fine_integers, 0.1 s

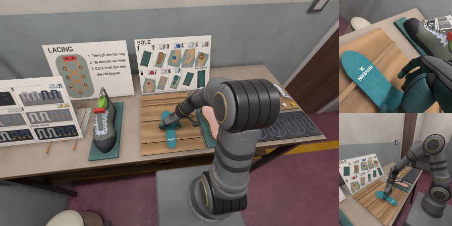R 365 106 36, 0 0 -100, -1 100 0, 36, tips 13 6 94, 12 72 94, 5 37 62. Base. Camera 13 150 647, 59 -7 -80, -12 -99 0
36513,10578,3584,-134,31392,-7,3551,1295,628,9360,1227,7215,9443,535,3663,6206,0,0,0

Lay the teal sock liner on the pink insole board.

36570,10514,2151,-128,31391,-5,3537,1290,631,9362,1223,7209,9447,537,3664,6217,7,-6,1
